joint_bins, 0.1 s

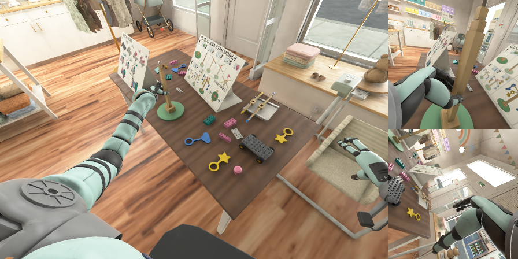R joints 12 46 -10 128 38 -51 19, 503 -235 227, 63 1 -77, 65 53 54, 81, tips 13 -10 103, 18 89 104, 3 90 105. L joints 31 35 8 68 25 -42 95, 661 494 146, 76 -32 -56, -38 -92 0, 16, tips 13 -25 104, 19 -53 105, 3 -54 104. Torso joints 239. Base. Head 26 43. Camera 132 35 639, 56 32 -77, 44 -90 -6

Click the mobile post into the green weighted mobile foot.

128 128 128 128 128 128 128 255 128 128 128 128 128 128 128 128 128 128 129 125 125 127 131 130 2 128 128 128 128 128 128 128 128 128 128 128 128 128 128 128
